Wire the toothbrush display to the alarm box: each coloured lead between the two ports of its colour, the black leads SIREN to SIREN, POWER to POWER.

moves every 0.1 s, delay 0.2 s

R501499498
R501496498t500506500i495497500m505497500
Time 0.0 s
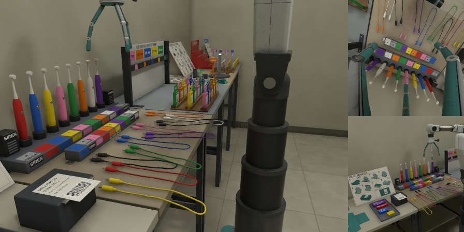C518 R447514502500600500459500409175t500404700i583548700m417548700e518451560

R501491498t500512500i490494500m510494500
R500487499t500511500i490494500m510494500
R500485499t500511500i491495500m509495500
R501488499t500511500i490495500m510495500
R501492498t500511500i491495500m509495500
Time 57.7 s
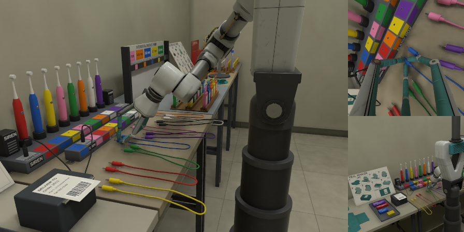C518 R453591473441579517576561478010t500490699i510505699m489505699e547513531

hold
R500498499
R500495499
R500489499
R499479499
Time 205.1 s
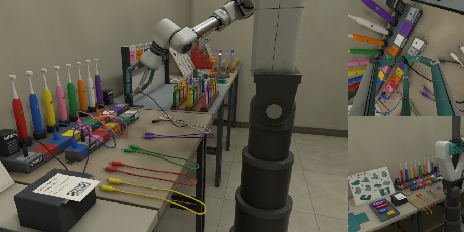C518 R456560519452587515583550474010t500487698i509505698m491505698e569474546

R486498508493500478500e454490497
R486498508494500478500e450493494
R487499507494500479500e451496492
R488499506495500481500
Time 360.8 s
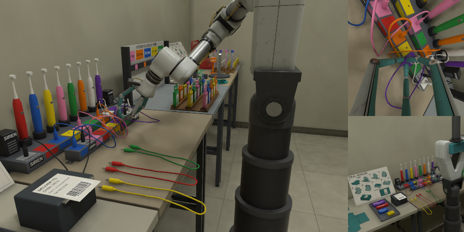C518 R449580499439577519489467594008t500488698i507503698m490507699e556491542

R499505500t500506498i497499499m507493497
R500504499t500502500i500500501m502498499
R501504498t500499500i502501501m499501500
R501505499499500500500t500498500i503501501m498501500
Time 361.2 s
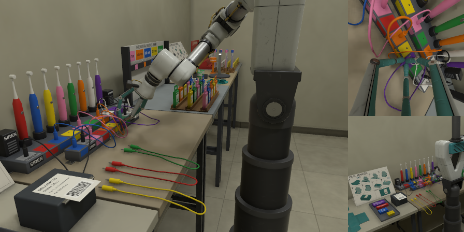C518 R448582499439577519489467594006t500489698i504502696m491506699e555492541

R502505499500500501500t500497500i503501500m498500500
R503506499501500505500
R504506498503500510500i498498500m499499500
R505506498504500513500t500501500
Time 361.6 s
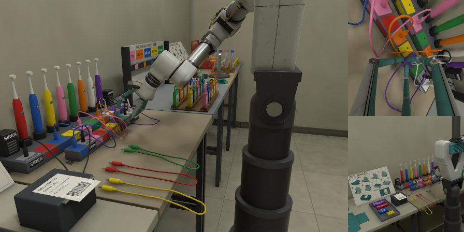C518 R448583499437575519490467594014t500486698i511506697m488508699e556493541

R505506498504500513500i495497499e515517495
R503504498503500510500i493496499e512513496
R502503498i492496498e508508497
Ri491495498e504503499
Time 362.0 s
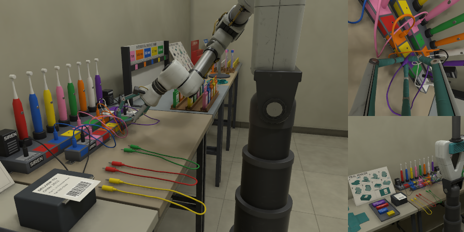C518 R449583499427564523495462592015t500487698i513506699m488507699e560499540

Rt500500501i498500500m501499500
Rt500499501i497499500m502499500
Rt500504499i491495497m508495497e505502499
Rt500506498i490494497m508495497
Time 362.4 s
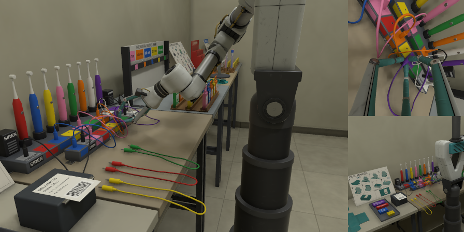C518 R449584499425563523496461592015t500486699i513507700m489507699e560500539

hold
Rt500505498i488494496m508495497
Rt500506498i487493496m510494497
Rt500507498i485492495m511493496
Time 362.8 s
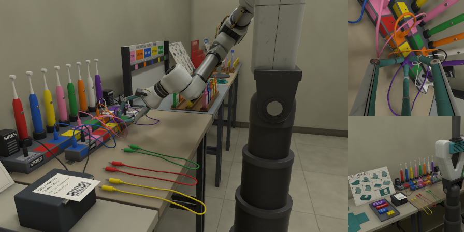C518 R449584499425562523496461592012t500488698i513507699m490506698e561500539

R501500499t500508497i484492494m512492495e504501500
Rt500509497i483491494m513492494e504501500
R501500499
R501496499
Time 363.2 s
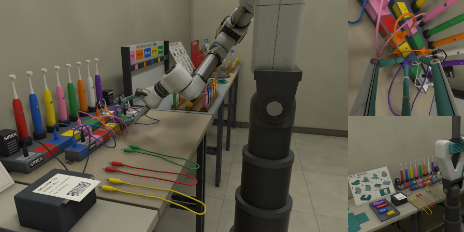C518 R449583499425562523496461592011t500489698i512506699m491506699e562501539

R504493498
R512491495
R522491492500500499500t500507498i489494496m511493496
R526487491501498497500t500506498i492496497m509494496
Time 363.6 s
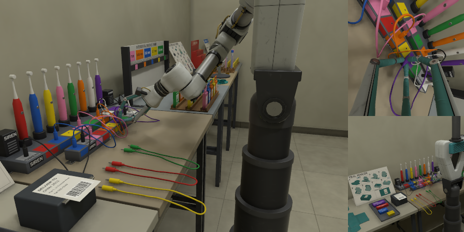C518 R451582498426563523496461592009t500489698i510505699m491506699e563500539

R524482492503495494500m508494496
R515474495504491489500
R506468498505489486500
R500464499506487484500
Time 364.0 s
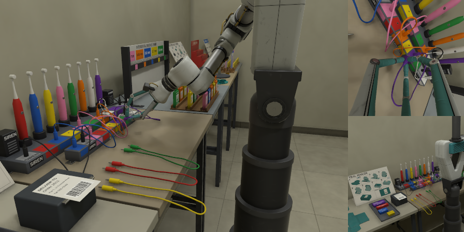C518 R458577496429567521489460591010t500488698i510505699m490506698e567495541

R498464499506486483500
R498464498506486483500
R498465499506486482500
R498465499506486482500
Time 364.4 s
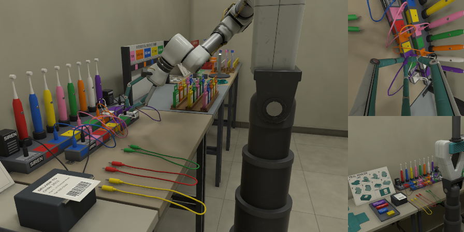C518 R459565496442580515464458583010t500488698i510505699m490505698e566486544

R497466501506486482500e483477504
R492473511505485483500m509493496
R486481525504485484500
R479491540502485485500
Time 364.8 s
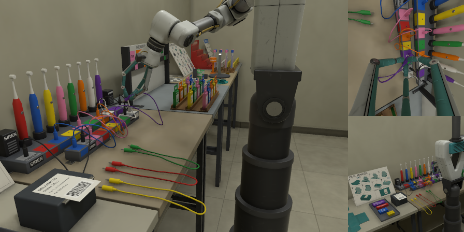C518 R458556497455589512444462574010t500488698i510505699m490505698e560479545

R474499550501485486500
R470503555500485486500
R469505557500485487500
R469505558499485487500t499508497i491494496m511492495
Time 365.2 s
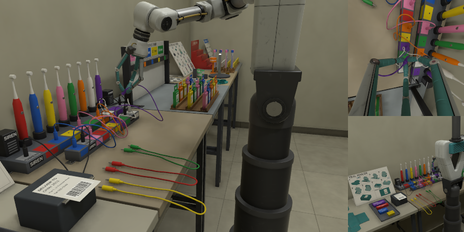C518 R451555513470595507426472561010t500488698i510505699m490505698e555475545

R469505558500485487500t499510497i489493496m512491495
R469505557500485487500i488493495m513490494e454497489
R469505556500485488500
R471504554500486488500t499510496
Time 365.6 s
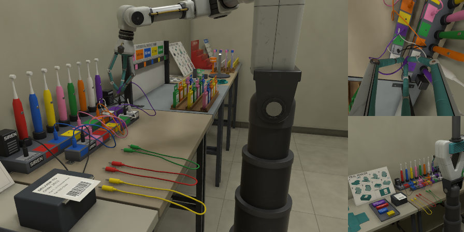C518 R440558533485599501413486547010t500488698i510505699m490505698e542474543

R474504548501487489500t499510496
R481502537501490492500
R488501524501493495500
R495499513t499508497i492494497m511492495
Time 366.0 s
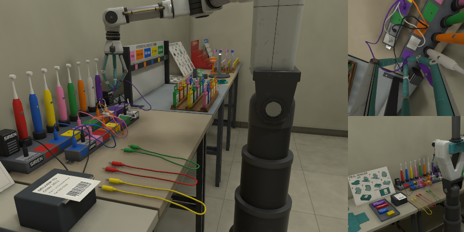C518 R432560551498600499405499532009t500488698i509505699m490505698e524474536

Rt499507498i495496498m509493496
Rt499507498
Rt499507498
R501499498501500500500t499507498
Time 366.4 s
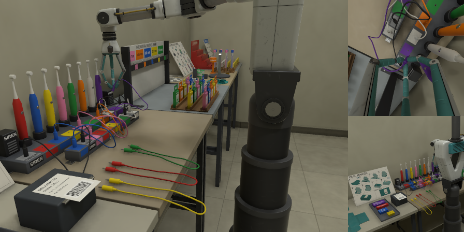C518 R430560554500600499404500530010t500488698i510505699m490505698e520475533

hold
hold
hold
hold
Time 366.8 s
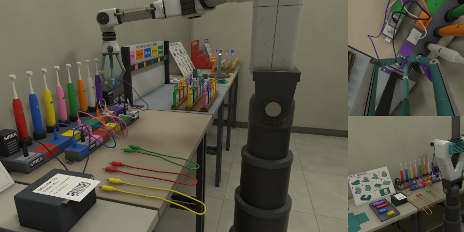C518 R430560554500600500404500530010t500488698i510505699m490505698e520475534

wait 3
R502502499t499505499i496497499m507494498
R502508499i497497499m506495498
R503519499i498498499m505495498
R503527499
R504531499i498498499
R504529500t500505499m504496498
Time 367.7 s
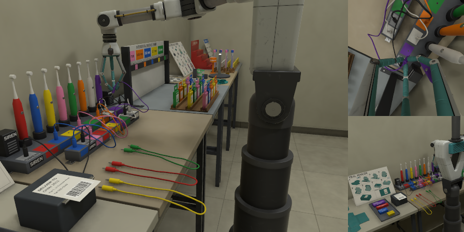C518 R431564554500600500404500530011t500487699i511505699m490505699e520477533

R503524499e495510495
R502518499t500504498
R501512499
R501508498
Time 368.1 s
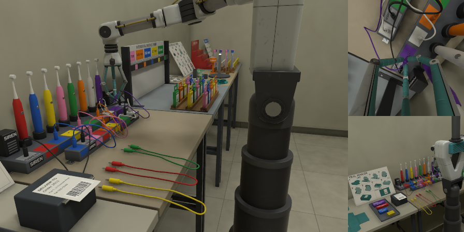C518 R431575554500600500404500530011t500487699i511505699m490505699e519481532

R499503496
R496499493
R495497492
R494497491
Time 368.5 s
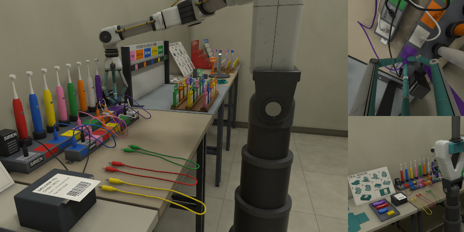C518 R431578554500600500404500530011t500487698i511505699m490505699e518482531

R494498491
R494499492
R496500494
Rt500503500i498499500m504498499
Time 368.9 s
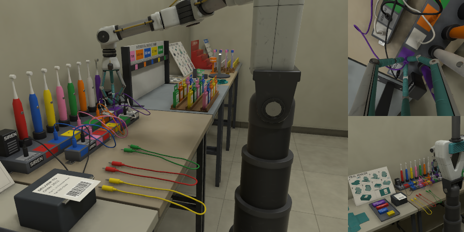C518 R428577552500600500404500530010t500488698i511504699m490504698e516482530

hold
Rt500502500i494499498m504500499
Rt500503499i492498497m505499499
Rt500504499i492497497m506498499
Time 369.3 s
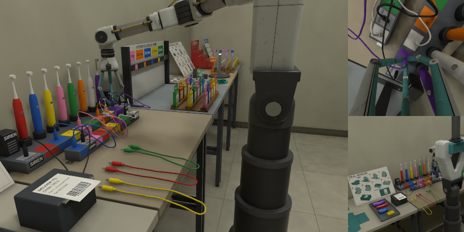C518 R428577551500600500404500530010t500488698i511505700m491504698e515482529

Ri492496497m506497498
R502499499t500507498i488494495m510495496
R503499500t500509497i486493494m512494495
R503500500t500507498i488494495m511495496
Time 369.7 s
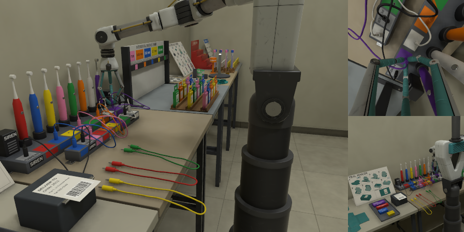C518 R428577551500600500404500530009t500489698i510505699m491504698e516482529

R502502500t500506498i489495496m509496497
R502503499i489494496m510496497
R502504498t500508498i487493495m511495496
R502505498t500509497i485492494m513494495
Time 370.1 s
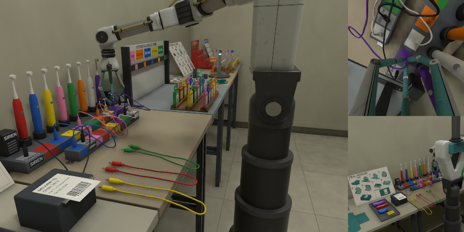C518 R428578551500600500404500530008t500489698i510505699m491504698e516482530

R502505499m514493495
R502505499t500509497
hold
hold
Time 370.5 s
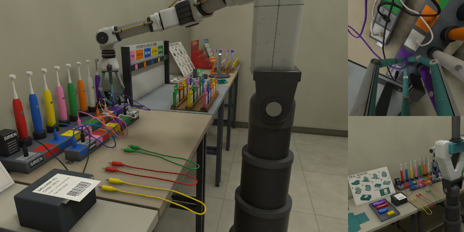C518 R428579551500600500404500530008t500490698i510505699m491504698e516483530

hold
R502500499
R502498499t500505498i489495496m509496497
Rt500499500i498499499m501501500
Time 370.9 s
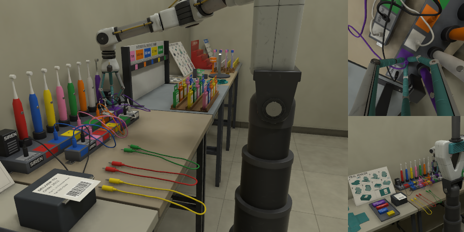C518 R428579551500600500404500530008t500490698i510505699m491504698e516483530

R501498499t500494501i504503500m495504501
Ri504503500m494504501
R500497498t500496501i504503501m495504501
R500493498i502501501m498501501
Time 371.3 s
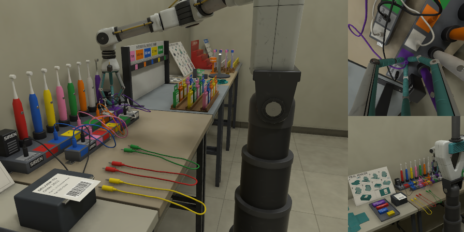C518 R429579551500600500404500530015t500486699i512507699m488507699e516483530

R501488498
R501487498m501499500
R501489498i499500500
R501493498
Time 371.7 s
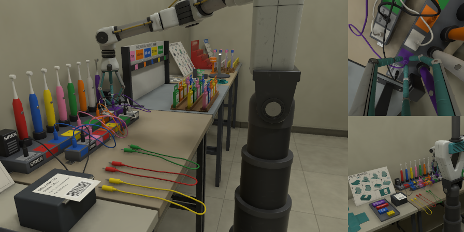C518 R428577551500600500404500529021t500483699i515509700m485509700e517482530

hold
R501497499
Rt500502500i497498500m503498500
Rt500504500i496497500m505497500
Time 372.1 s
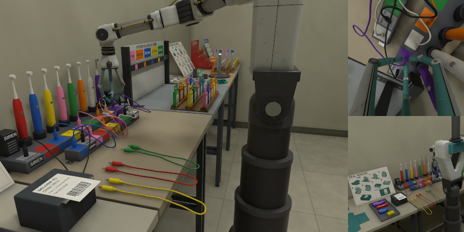C518 R429575551500600500404500530020t500483699i514508700m486508700e517481531

Rt500504500i495497500m505497500
Rt500504500i495497500m505497500
Rt500504500i495497500m505497500
Rt500504500i495497500m505497500
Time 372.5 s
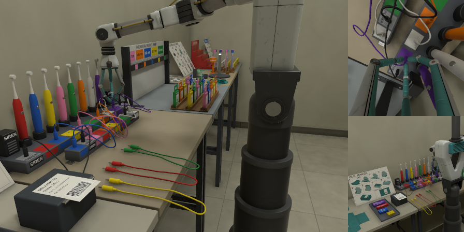C518 R428575551500600500404500530006t500489699i508504700m492504700e517481530

Rt500501500i498499499m502499499
Rt500504498i493496497m507496497
Rt500509496i488493494m512493494
Rt500511496i486492494m514492494
Ri486492494m514492494
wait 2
R501501498
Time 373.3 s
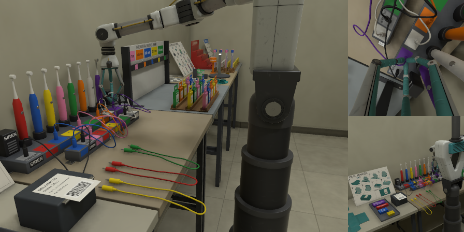C518 R428575551500600500404500530002t500491699i506504699m495503699e517481530

R502504498
R502508498
R503513498
R503515498
R504516498
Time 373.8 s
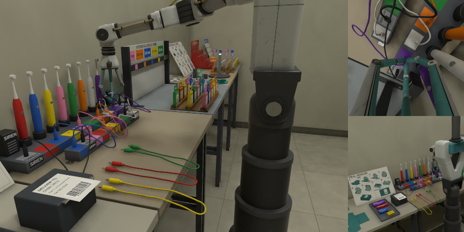C518 R428576551499600500404499530002t500491699i506503699m495503699e517482530

R504516498
R504513498
hold
hold
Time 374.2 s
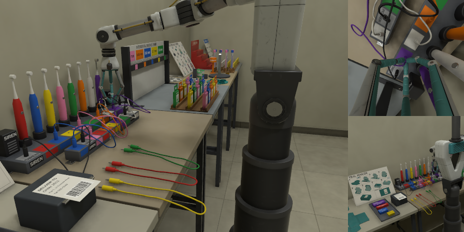C518 R428577551499600501405499530002t500491699i505504699m495503699e516483530

R504510498
R503506498
R503504498
R503503498e497498499
hold
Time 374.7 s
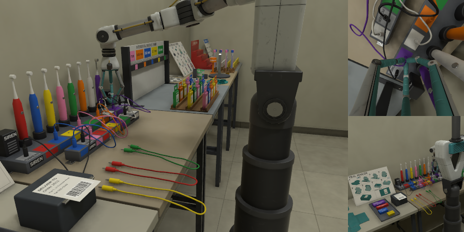C518 R428577551499600500405499530002t500491699i505504699m495503699e516483530

hold
hold
hold
R503501498t500508497i489492495m512493495
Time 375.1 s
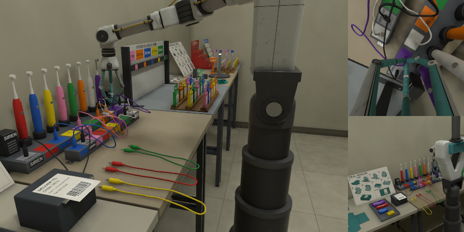C518 R428577551499600500404499530002t500491699i505504699m495503699e516481530

R503498498t500501499i497497498m503498498
Rt500494501i506502500m494503500
R502498498t500492501i509504500m491505500
Rt500492501i509504501m490505501
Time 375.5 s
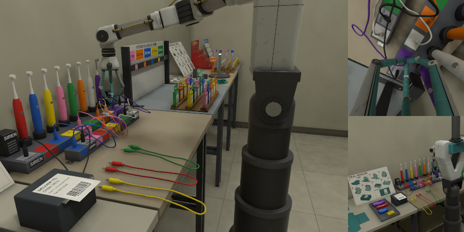C518 R429577551500600500404500530006t500490698i507505699m493505699e517481530

R501497498t500497501m495502501
Rt500499500i501500500
R501497498
R501492498500499500500m501500500
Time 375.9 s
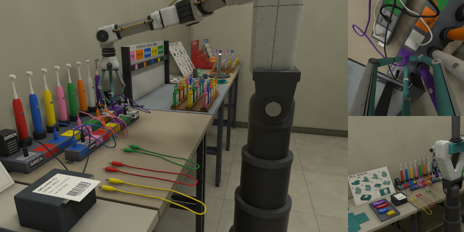C518 R429577551500600500404500530023t500483700i515509700m484509700e517481530

R501483499500497500500
R501468499500493501500
R502454498501489501500
R503444496501484501500
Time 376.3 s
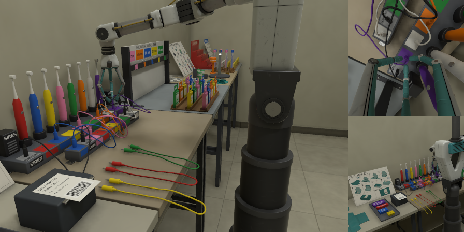C518 R429572551500600500404500526022t500482699i515508699m485509700e518479531

R504441492502481501500
R507451485502479501500e512481509
R511466477502478501500e516485510
R514483471502477500500
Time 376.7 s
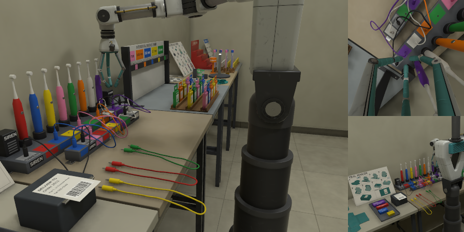C518 R430552548497600502400497502022t500482699i515508699m485509700e523472535

R515493468502477500500
R515498467502477500500
R515499466502477501500
R516500466502476501500
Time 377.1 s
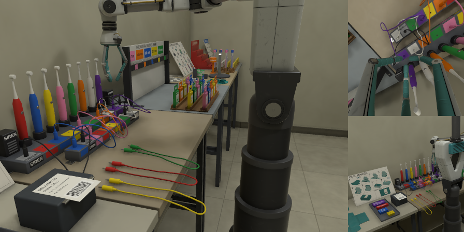C518 R434549540496600504402497478022t500482699i515508699m485509700e529470538

R516500467502476500500
R516500467502477500500
R515500468502477500500
R515500467502477501500e509499503
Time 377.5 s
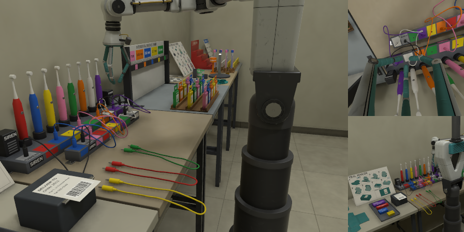C518 R439549529494600505413498451022t500482699i515508699m485509700e534470540

R515500467502477501500e509498503
R515499467503477501500
R515499467503477501500
R516499467502477500500
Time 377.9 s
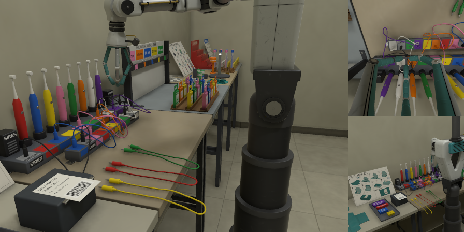C518 R444550518491599507429499429022t500482699i515508699m485509700e537470541

R516500466502477500500
R516500465502477500500
R517500464503476500500
R517501462503476500500
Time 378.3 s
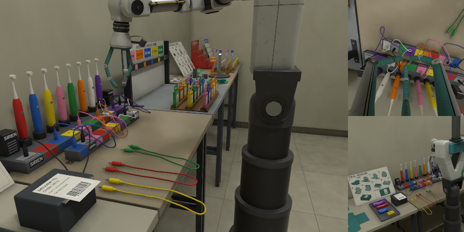C518 R449550506489599507452501412022t500482699i515508699m485509700e539470542

R518501462504477500500
R518502461504477500500e495500498
R518502461504477500500
R518502461504477500500
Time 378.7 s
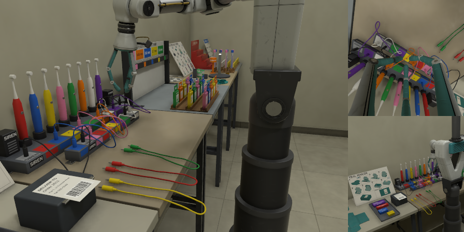C518 R454551494487599508478505403022t500482699i515508699m485509700e538471541

R518501461504477500500
R518501461505477500500
R517502462505477500500
R516504463505477499500
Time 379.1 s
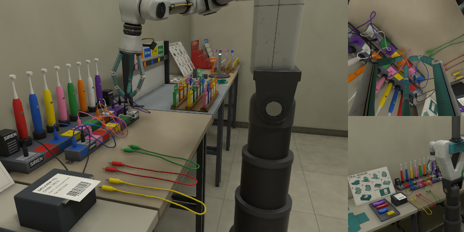C518 R460552481484598509506510401022t500482699i515508699m485509700e534472540

R516507466505477499500
R514510470505477499500
R513513474505478499500
R510515478505478499500e489507494
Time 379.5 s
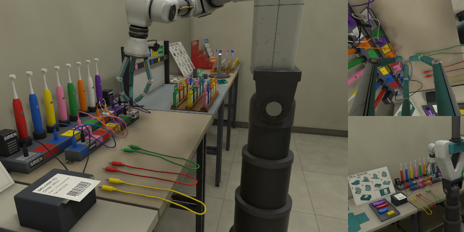C518 R466555468482598511536517408022t500482699i515508699m485509700e527474537

R509518480505478499500e490507494
R509519482506477499500
R509519482506477499500
R509519483506477500500
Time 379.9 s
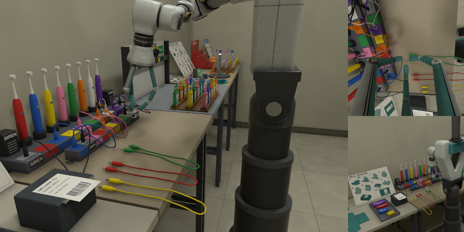C518 R468560462480597512557521420022t500482699i515508699m485509700e522477534

R508519483505478500500
R508518484505479499500
R507517484505481499500
R505513488504485500500
